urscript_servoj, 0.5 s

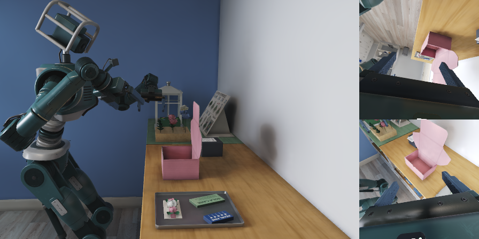R joints -26 62 67 122 -66 88 -42, 335 -381 323, 56 57 -60, 80 -55 23, 110. L joints 51 43 -36 114 -81 81 -31, 417 85 236, 0 -75 -66, 100 2 -3, 110. Torso joints 385. Base. Camera 418 -1539 473, 9 98 -18, 100 -9 1
servoj([-0.4478, 1.0808, 1.1614, 2.1292, -1.1512, 1.5322, -0.7368]) # right
rq_move(0) # right
servoj([0.8825, 0.7539, -0.6362, 1.9816, -1.4098, 1.4101, -0.5349]) # left
rq_move(0) # left
set_torso([0.385])
set_base([0.000, 0.000, 0.0000])

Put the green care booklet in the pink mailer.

set_base([0.004, -0.075, -0.0039])
